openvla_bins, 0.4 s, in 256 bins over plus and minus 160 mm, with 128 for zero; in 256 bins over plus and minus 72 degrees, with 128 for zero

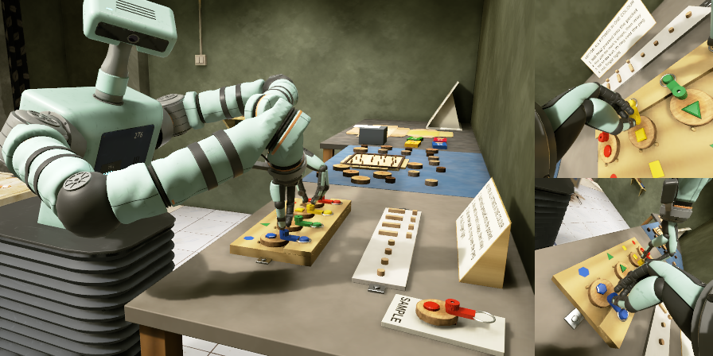R 28 77 803, -1 97 23, 22 -22 95, 5, tips 13 31 104, 20 48 106, 5 48 105. L 90 43 957, -1 97 22, -99 -4 15, 4, tips 13 -31 104, 20 -47 105, 6 -48 105. Base. Camera 1118, 1 -97 -23

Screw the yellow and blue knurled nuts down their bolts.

129 128 128 129 78 116 15 128 128 128 128 128 128 128 128 128 128 128 127 128 79 117 15 128 128 128 128 128 128 128 128 128 128 128 128
